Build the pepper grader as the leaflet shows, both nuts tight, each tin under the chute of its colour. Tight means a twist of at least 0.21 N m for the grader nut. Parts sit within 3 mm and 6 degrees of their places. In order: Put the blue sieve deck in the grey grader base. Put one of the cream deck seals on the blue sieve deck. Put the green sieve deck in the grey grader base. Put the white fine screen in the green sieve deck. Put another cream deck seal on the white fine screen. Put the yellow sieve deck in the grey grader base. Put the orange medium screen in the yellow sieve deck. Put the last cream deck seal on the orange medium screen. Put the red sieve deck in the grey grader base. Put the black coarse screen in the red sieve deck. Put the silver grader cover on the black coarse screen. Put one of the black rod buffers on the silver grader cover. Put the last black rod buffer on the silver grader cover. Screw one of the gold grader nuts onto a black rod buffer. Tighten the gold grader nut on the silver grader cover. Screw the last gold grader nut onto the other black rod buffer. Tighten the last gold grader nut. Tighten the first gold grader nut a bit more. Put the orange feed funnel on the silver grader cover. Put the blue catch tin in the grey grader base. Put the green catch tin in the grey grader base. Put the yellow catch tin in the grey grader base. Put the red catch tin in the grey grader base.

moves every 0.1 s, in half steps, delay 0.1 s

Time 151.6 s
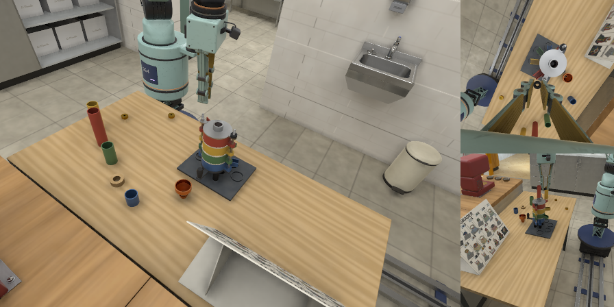C544 R493613426500600502478502402020e453489527

R500522484
R501516494
R500510498
R500506500
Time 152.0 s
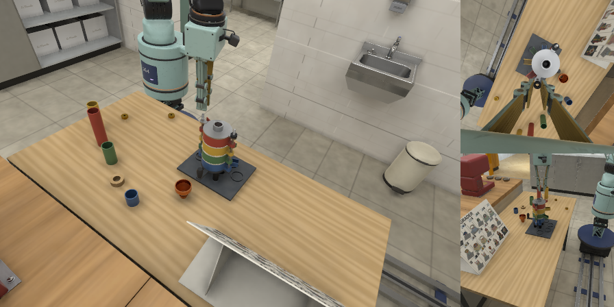C544 R493616422500600500478500402020e454490526

hold
hold
hold
R500510500
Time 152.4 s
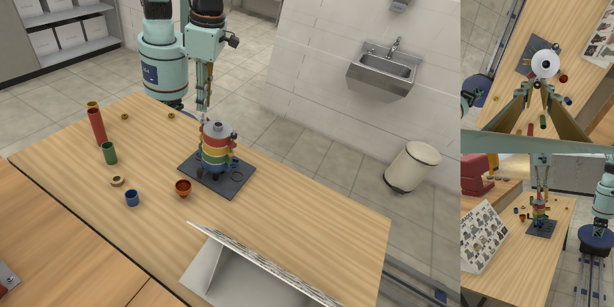C544 R493616422500600500478500402020e454490526

R500520500
R502522500
R502518500
R500516500
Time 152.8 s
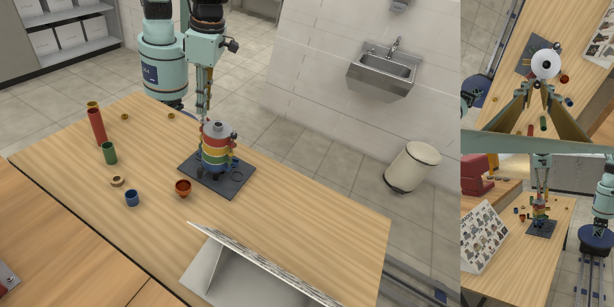C544 R493620422500600500478500402020e454491524

R500518500
R500520500
R500524500
R500524500
